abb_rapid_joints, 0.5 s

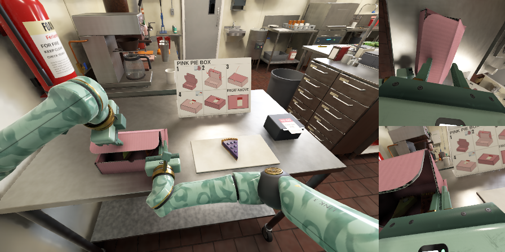R joints 60 3 -97 86 -2 -103 -49, 545 61 982, 100 6 -3, 6 -100 2, 2. L joints 70 39 -55 118 99 -132 23, 511 190 1076, 47 4 -88, 88 6 48, 47. Torso joints 363. Base. Head -5 40. Camera 141 -6 1409, 76 -6 -64, -8 -100 0
T_ROB_R: MoveAbsJ [60.1,3.3,-97.4,86.4,-2.2,-103.0,-49.3], vmax, fine, tool0;
T_ROB_R: g_MoveTo 2.2;
T_ROB_L: MoveAbsJ [69.7,39.1,-54.8,117.6,99.4,-131.9,22.6], vmax, fine, tool0;
T_ROB_L: g_MoveTo 46.8;
Set_torso [362.6];
Set_base [0.0,0.0,0.0];
Set_head [-4.5,40.1];

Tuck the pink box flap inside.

T_ROB_R: MoveAbsJ [60.3,3.7,-97.3,87.5,-1.7,-102.6,-49.7], vmax, fine, tool0;
T_ROB_R: g_MoveTo 0.2;
T_ROB_L: MoveAbsJ [64.8,36.9,-52.2,113.4,91.2,-128.4,15.6], vmax, fine, tool0;
Set_torso [361.2];
Set_base [0.0,0.2,0.0];
